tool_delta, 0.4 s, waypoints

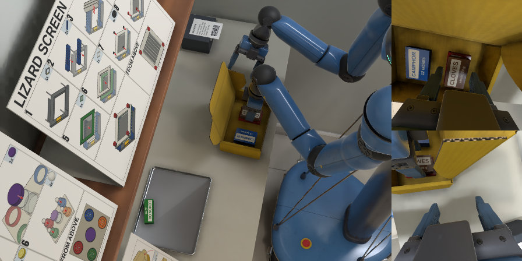R 115 1527 1037, -38 86 -35, -92 -31 25, 76. L 147 1574 901, -10 99 3, 27 0 96, 57. Base. Camera 2506, -3 89 46, 100 3 0

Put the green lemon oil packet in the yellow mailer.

R500500500 L503449456500500500500 B500500500
